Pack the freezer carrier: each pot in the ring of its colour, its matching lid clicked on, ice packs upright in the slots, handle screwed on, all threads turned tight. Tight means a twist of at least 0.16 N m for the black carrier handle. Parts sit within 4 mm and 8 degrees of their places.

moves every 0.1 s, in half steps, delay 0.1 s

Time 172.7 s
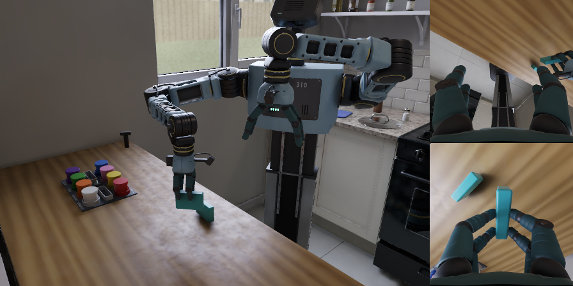C521 R475624476500600499489499401016t519487631i519519631m481517631r481484631e449566549 L536566441500600500407500537112t519566631i519434631m481434631r481566631e610523458

R399488576502526500500
R399490576502526500500
R399492576502528502500
R401494576500528502500
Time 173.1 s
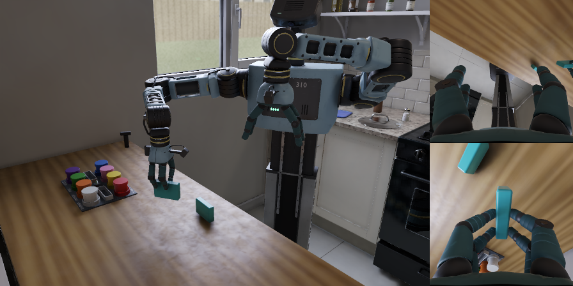C521 R456622490500600500473500404016t519487631i519519631m481517631r481484631e448561566 L536566441500600500407500537112t519566631i519434631m481434631r481566631e610523458

R399496576500528502500
R399498576500526500500
R399500576502528500500
R399504576502528500500
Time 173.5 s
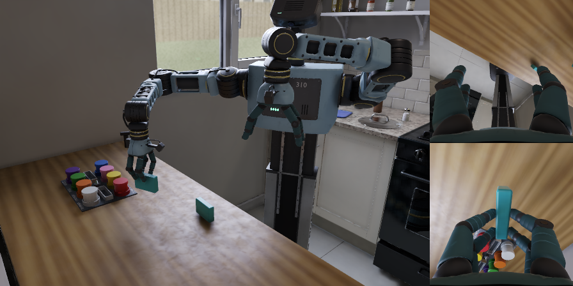C521 R437621503500600499456499410016t519487631i519519631m481517631r481484631e450556579 L536566441500600500407500537112t519566631i519434631m481434631r481566631e611523458

R401508576500528502500
R401510576500526502500t500515494
R401514576500526502500
R402518574502528502500
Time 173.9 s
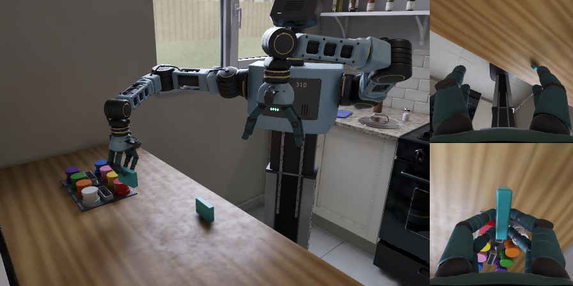C521 R418623516500600500441500419016t519487631i519519631m481517631r481484631e451553585 L536566441500600500407500537112t519566631i519434631m481434631r481566631e611523458

R402526572502528502500
R407534569502528502500
R423544560500526502500
R442550546500526502500
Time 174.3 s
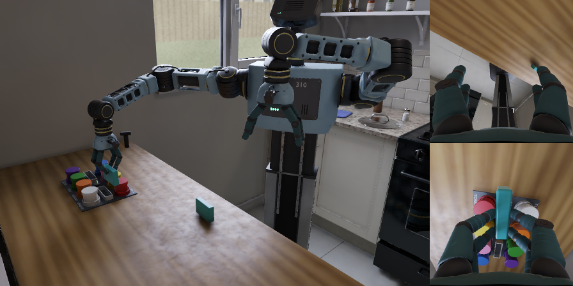C521 R400628529500600500428500430016t519487631i519519631m481517631r481484631e451554584 L536566441500600500407500537112t519566631i519434631m481434631r481566631e611523458

R466546528502520502500
R487536512502512502500
R499520504
Ri500476489
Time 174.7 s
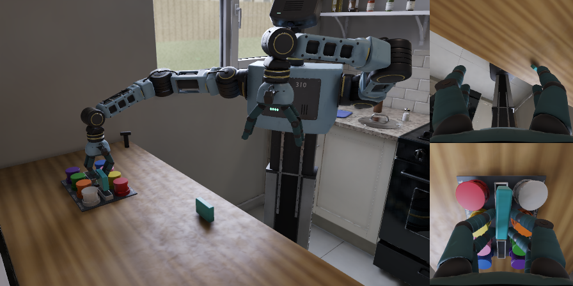C521 R391636536500600500420500440016t519487631i519519631m481517631r481484631e450557580 L536566441500600500407500537112t519566631i519434631m481434631r481566631e611523458

hold
hold
hold
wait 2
R504496499
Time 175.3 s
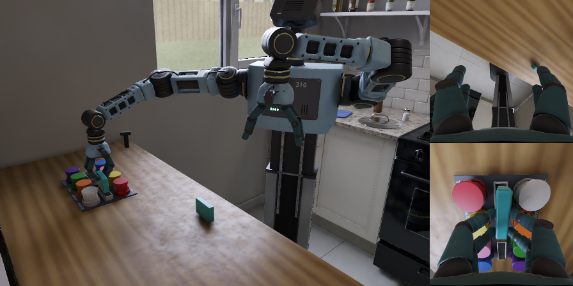C521 R391637536499600500420500441016t519486631i519519631m481517631r481484631e450557580 L536566441500600500407500537112t519566631i519434631m481434631r481566631e611523458

hold
hold
hold
R506508501498494502500
R507518504496488501500
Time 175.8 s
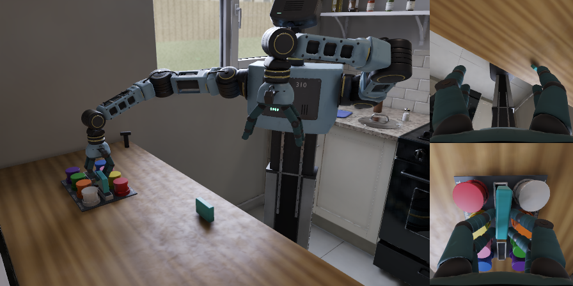C521 R391637535499600500420500441016t519486631i519519631m481517631r481484631e450557580 L536566441500600500407500537112t519566631i519434631m481434631r481566631e611523458

R507530504498488502500
R505534503
R506530501
R504522501
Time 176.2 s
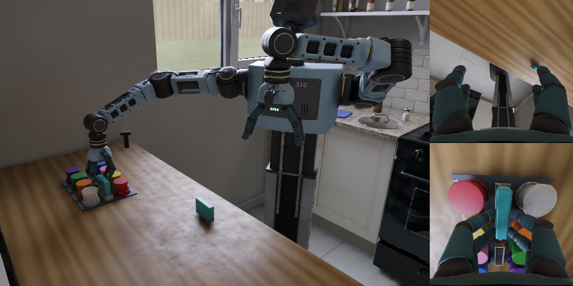C521 R392642536499600499423498436016t519486631i519519631m481517631r481484631e450558579 L536566441500600500407500537112t519566631i519434631m481434631r481566631e611523458

hold
hold
hold
hold
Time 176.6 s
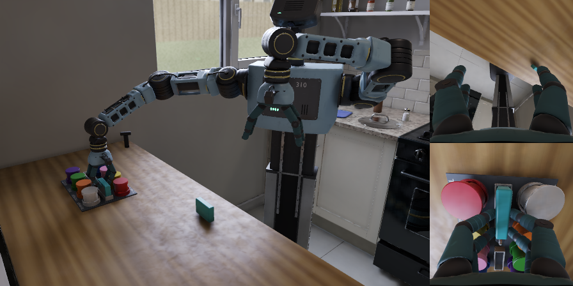C521 R392645536499600499423498436016t519486631i519519631m481517631r481484631e450559578 L537566441500600500407500537112t519566631i519434631m481434631r481566631e611523458

hold
R504498501t500507498i500488496m500487496r500511496
R504496501t500499500i500500499m500499500r500499500
R504494501t500498500i500502500m500502500r500498500
R504490501t500496500i500504500m500504500r500496500
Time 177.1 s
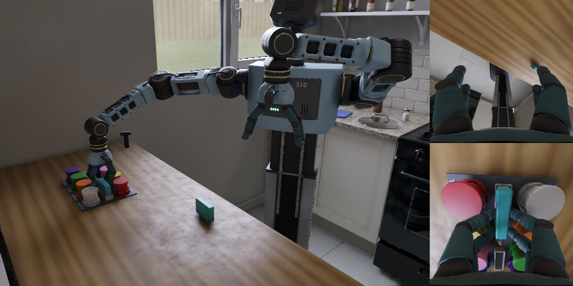C521 R392645536499600499423498436018t519486631i519519631m481517632r481483631e450559578 L536566441500600500407500537112t519566631i519434631m481434631r481566631e611523458

R504472501t500493500i500506500m500506500r500495500
R504452501t500493500r500495500
R504438501i500501500m500502500r500497500
R504436503t500498500i500498500r500499500
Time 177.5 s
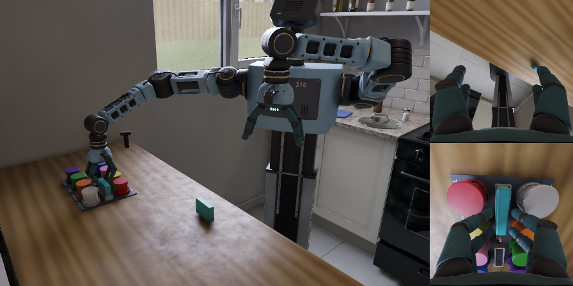C521 R392641535499600499423498436030t519479631i519525631m481522632r481478631e450557580 L536566441500600500407500537112t519566631i519434631m481434631r481566631e611523458

R504454501
hold
R502492500
hold
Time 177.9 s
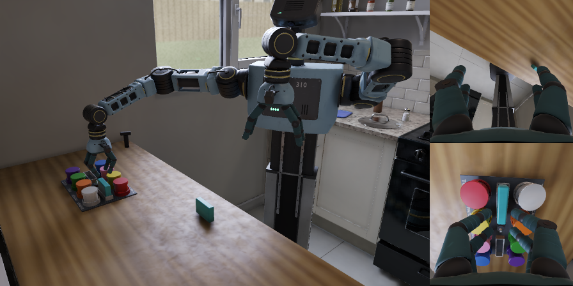C521 R392633536499600499423498436030t519477631i519523631m481523632r481477631e451555582 L537566441500600500407500537112t519566631i519434631m481434631r481566631e611523458

hold
B500499500
B496493500
B489482500
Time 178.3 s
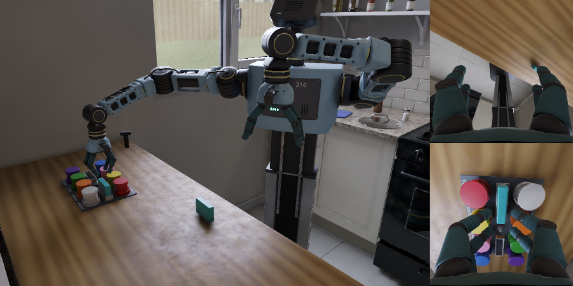C521 R392633535499600499423498436030t519477631i519523631m481523632r481477631e450555582 L536566441500600500407500537112t519566631i519434631m481434631r481566631e610523458

B482470500
B477461499
B474455499
B474454499
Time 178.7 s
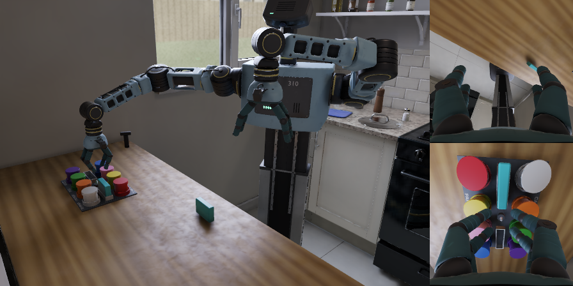C521 R385632546498600499423498436030t519477631i519523631m481523632r481477631e442555593 L529566451500600500407500537112t519566631i519434631m481434631r481566631e602523468

B476458500
R505496493500500500500 B480465500
B486475500
B493488500
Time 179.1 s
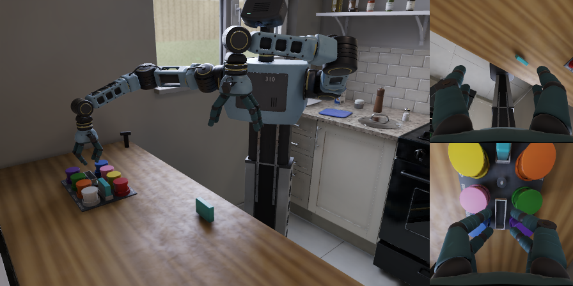C521 R370633564499600499423498436030t519477631i519523631m481523632r481477631e429555610 L514565470501600500407501537112t519566631i519434631m481434631r481566631e589523485

hold
hold
hold
hold
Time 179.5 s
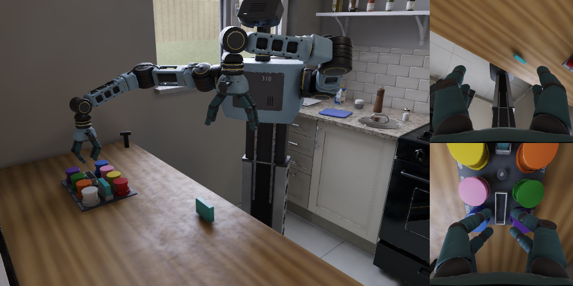C521 R369632566499600499423498436030t519477631i519523631m481523632r481477631e427555613 L513566471500600500407500537112t519566631i519434631m481434631r481566631e587523487

hold
hold
hold
hold
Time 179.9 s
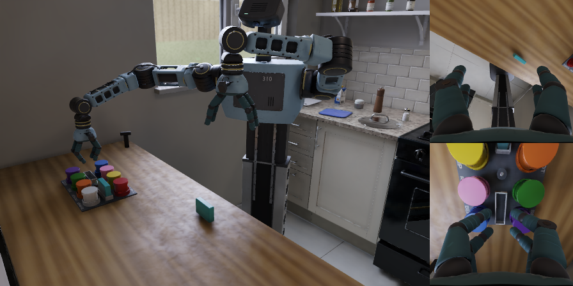C521 R368633566499600499423498436030t519477631i519523631m481523632r481477631e427555612 L512565472501600500407501537112t519566631i519434631m481434631r481566631e587523488

hold
hold
hold
R522498490t500498500i500502500m500502499r500498500
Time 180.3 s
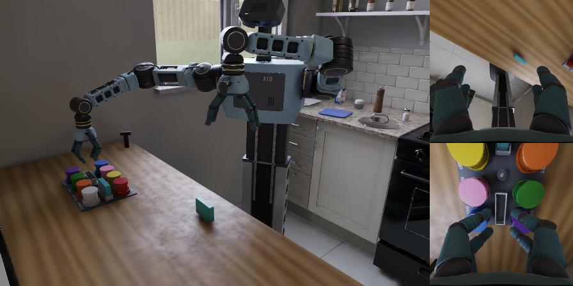C521 R369632566499600499423498436030t519477631i519523631m481523632r481477631e427555613 L513566471500600500407500537112t519566631i519434631m481434631r481566631e587523488

R545496476t500492500i500508500m500508499r500492500
R576494458500502500500r500492500
R596492446
R610494440m500503500
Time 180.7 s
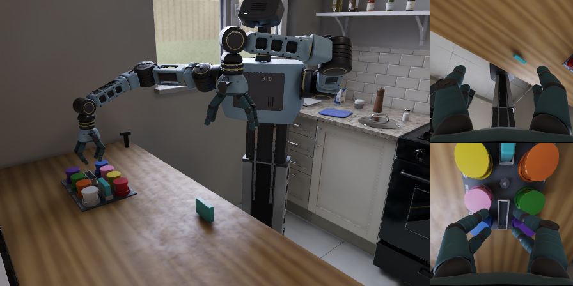C521 R375632562499600499423498436041t519471631i519528631m481528631r481472631e428553615 L512566471501600500407500537112t519566631i519434631m481434631r481566631e587523488

R614498437500502498500
R614500437
R615498435500502498500
R615498433
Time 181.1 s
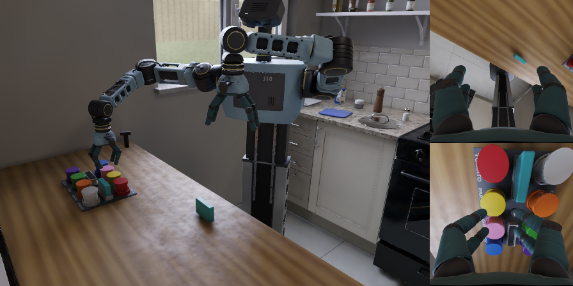C521 R395632551499600499422498437046t519469631i519531631m481531631r481469631e428552616 L513566471500600500407500537112t519566631i519434631m481434631r481566631e587523488

R617498433498502498500
R617500433498504498500
R615500435
R615500435500502500500
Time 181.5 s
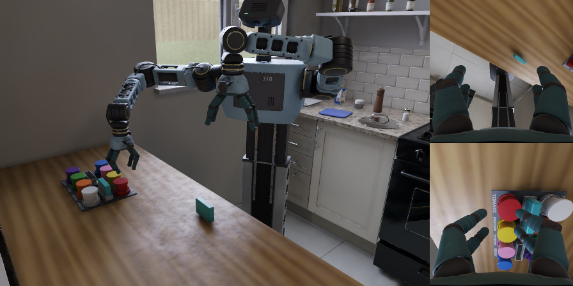C521 R415632539499600499421499438046t519469631i519531631m481531631r481469631e427555612 L513566471501600500407500537112t519566631i519434631m481434631r481566631e587523488

R615500435500502500500
R615500435
R615502435e496546420
R615502435498502498500e501546413
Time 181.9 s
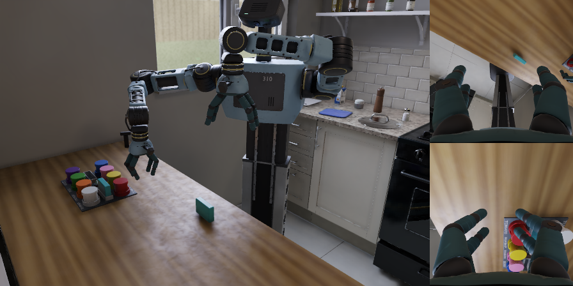C521 R436632527499600500420499439046t519469631i519531631m481531631r481469631e425563602 L513566471501600500407500537112t519566631i519434631m481434631r481566631e587523488

R615502435e506544405
R615502435500502498500
R615502435500502500500
R615504435
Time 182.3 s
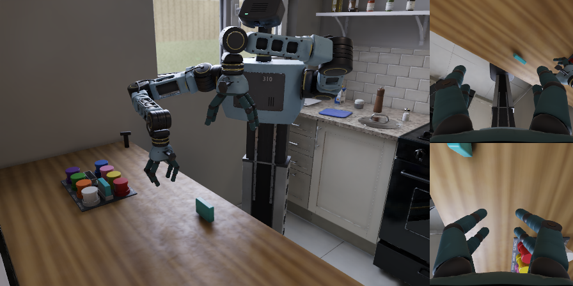C521 R456633515499600500420499440046t519469631i519531631m481531631r481469631e426571585 L513566471501600500407500537112t519566631i519434631m481434631r481566631e587523488

R615506435498502500500
R614508437
R612508439498502500500
R603510443e558522412
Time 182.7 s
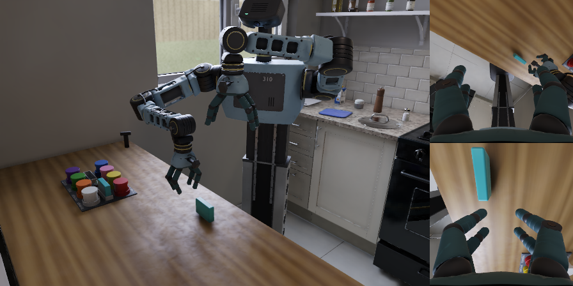C521 R476634503499600500419499441046t519469631i519531631m481531631r481469631e433579566 L513566471501600500407500537112t519566631i519434631m481434631r481566631e587523488

R587514452500502500500
R559518469
R532520484498502498500
R511516496
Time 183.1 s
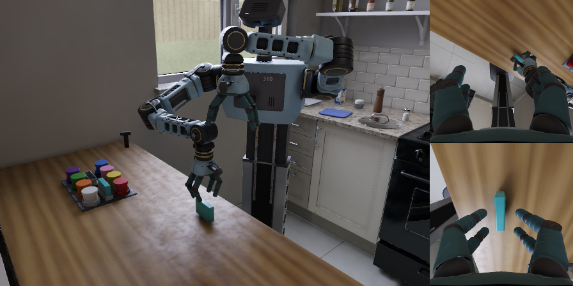C521 R493637494499600501418500442046t519469631i519531631m481531631r481469631e443583552 L513566471500600500407500537112t519566631i519434631m481434631r481566631e587523488

hold
hold
hold
hold
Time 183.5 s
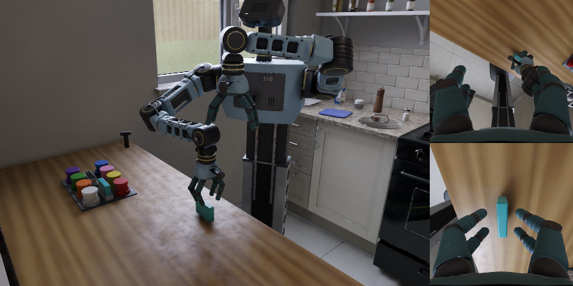C521 R494639494500600500418500443046t519469631i519531631m481531631r481469631e444584552 L513566471500600500407500537112t519566631i519434631m481434631r481566631e587523488

hold
R502498502
R501498504
R499498504
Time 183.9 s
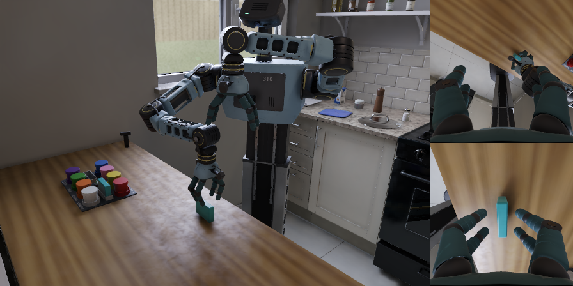C521 R494639494500600500418500443046t519469631i519531631m481531631r481469631e444584552 L513566471500600500407500537112t519566631i519434631m481434631r481566631e587523488

hold
hold
R502500502
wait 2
R502520500t500505500i500495500m500495500r500505500
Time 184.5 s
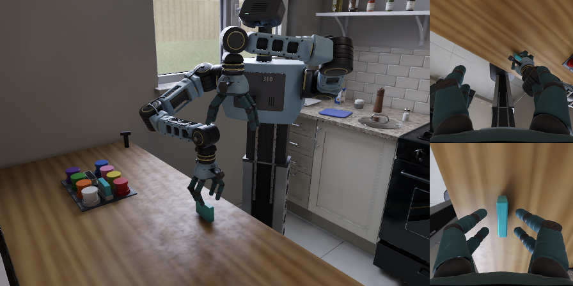C521 R494639494500600500418500443046t519469631i519531631m481531631r481469631e444584553 L513566471500600500407500537112t519566631i519434631m481434631r481566631e587523488

R500538498500500502500
R500542498t500506500r500505500
R500532500t500506500i500495500m500495500r500505500
R502518502t500506500i500495500m500495500r500505500
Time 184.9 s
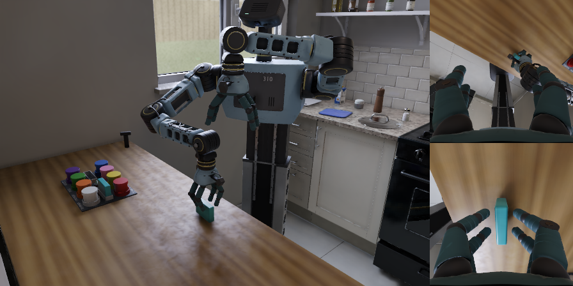C521 R493645493499600500418500443036t519475631i519526631m481526631r481474631e445586553 L513566471500600500407500537112t519566631i519434631m481434631r481566631e587523488

R502508502500502500500t500506500i500495500m500495500r500505500
R502500502t500506500i500495500m500495500r500505500
Rt500506500i500495500m500495500r500505500
Rt500506500i500495500m500495500r500505500
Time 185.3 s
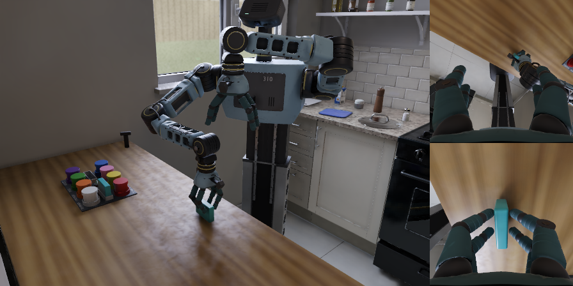C521 R493647494499600500418500443023t519482631i519521631m481521631r481479631e446586553 L513566471500600500407500537112t519566631i519434631m481434631r481566631e587523488

Rt500506500i500495500m500495500r500505500
Rt500500499i500501500m500500501r500505500
R502496502t500504499i500495499m500496499r500504499
R499482504t500510496i500486495m500487495r500512495
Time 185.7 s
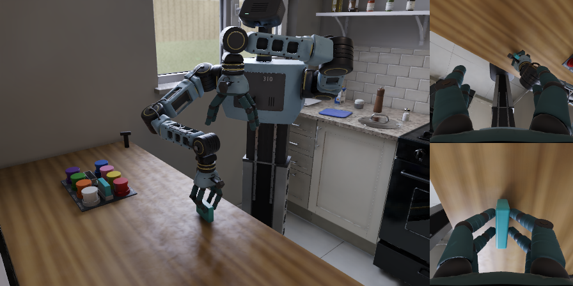C521 R493646494499600500417500444020t519484632i519520632m481519632r481483632e446586553 L513566471500600500407500537112t519566631i519434631m481434631r481566631e587523488

R493464507t500515494i500477491m500478491r500519492
R474444517500498500500t500516493i500475489m500476489r500521490
R453432530
R430428545r500521490e445458552
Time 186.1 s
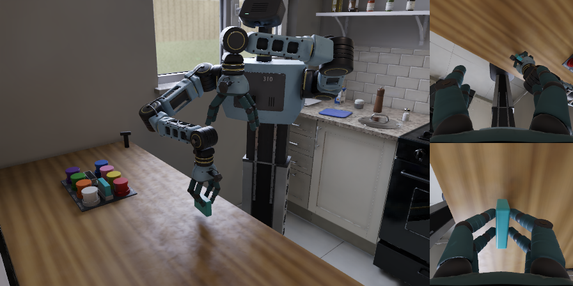C521 R491640495500600500418500443016t519486631i519518631m481517631r481485631e443585554 L513566471500600500407500537112t519566631i519434631m481434631r481566631e587523488

R410434556e439454570
R398446563e440454586
R393454567
R391464568502498500500
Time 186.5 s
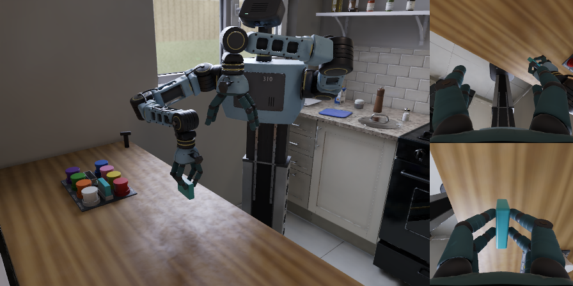C521 R474629505500600499418499443016t519486631i519518631m481517631r481485631e433577566 L513566471500600500407500537112t519566631i519434631m481434631r481566631e587523488

R389470568
R389474568
R388478570
R386482569
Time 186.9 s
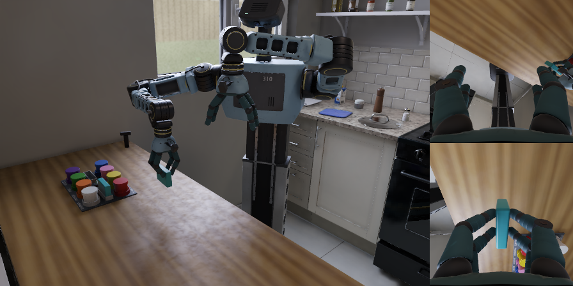C521 R454624516500600500418500442016t519486631i519518631m481517631r481485631e426569585 L513566471500600500407500537112t519566631i519434631m481434631r481566631e587523488

R386486569
R388490570
R388490570
R388494570500498502500
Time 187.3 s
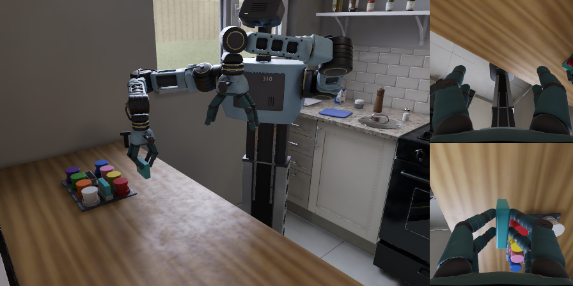C521 R433622529500600500419500442016t519486631i519518631m481517631r481485631e425560603 L513566471500600500407500537112t519566631i519434631m481434631r481566631e587523488

R388496570
R388500570
R388502570
R388506570
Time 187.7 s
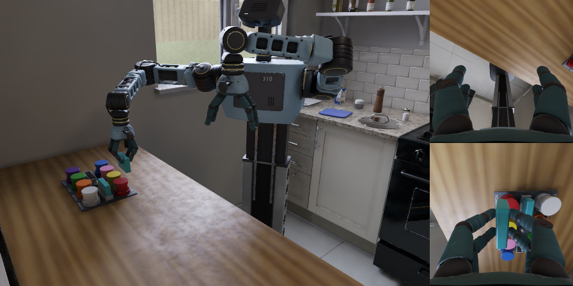C521 R412622541500600499419500441016t519486631i519518631m481517631r481485631e428552614 L513566471500600500407500537112t519566631i519434631m481434631r481566631e587523488

R388508570502498502500
R391514568
R391518568
R393526567
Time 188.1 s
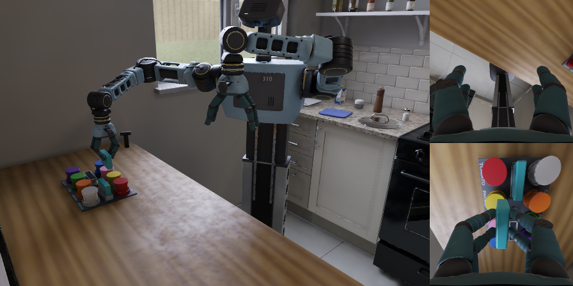C521 R391624553500600500420500441016t519486631i519518631m481517631r481485631e429550617 L513566471500600500407500537112t519566631i519434631m481434631r481566631e587523488

R397534565
R414546554
R433552542
R462548525
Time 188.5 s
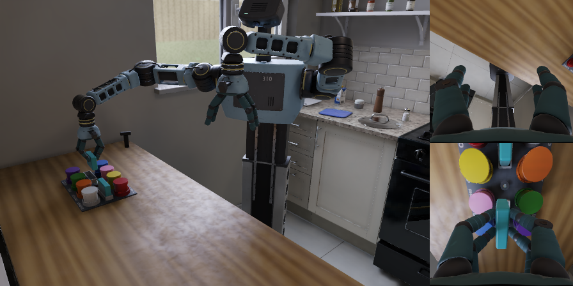C521 R373631563500600500420500441016t519486631i519518631m481517631r481485631e428553614 L513566471500600500407500537112t519566631i519434631m481434631r481566631e587523488

R486538511
R500522502
hold
hold
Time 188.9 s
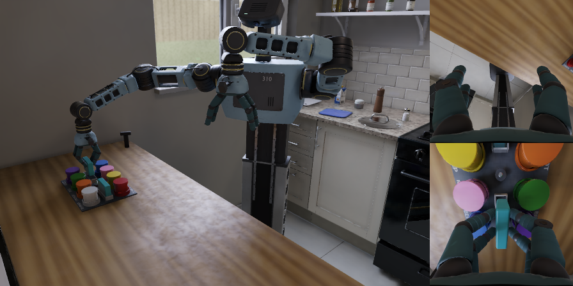C521 R369637566499600500420500441016t519486631i519518631m481517631r481485631e427556611 L513566471500600500407500537112t519566631i519434631m481434631r481566631e587523488

hold
R504498501500498500500
hold
R506502501500496500500
R507512504498494502500
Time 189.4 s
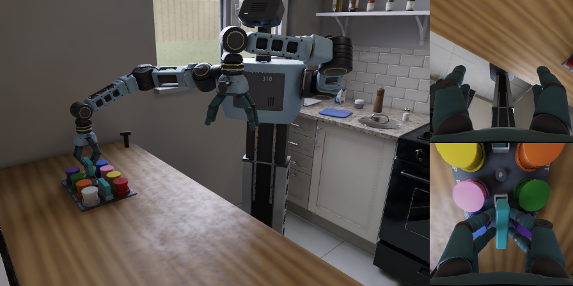C521 R369637566499600500420500440016t519486631i519518631m481517631r481485631e427557611 L513566471500600500407500537112t519566631i519434631m481434631r481566631e587523488

R507524504497492504500
R505532503
R504532501
R502526500
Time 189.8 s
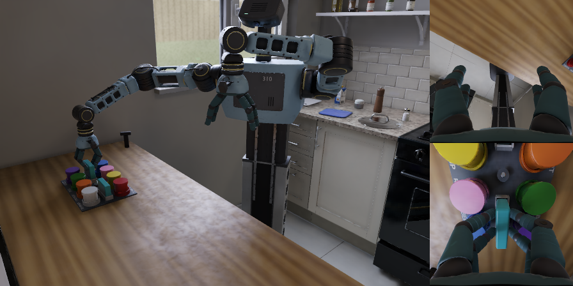C521 R370641566498600499422498437016t519486631i519518631m481517631r481485631e427557611 L513566471500600500407500537112t519566631i519434631m481434631r481566631e587523488

R502514500500500500500
R504506501
hold
hold
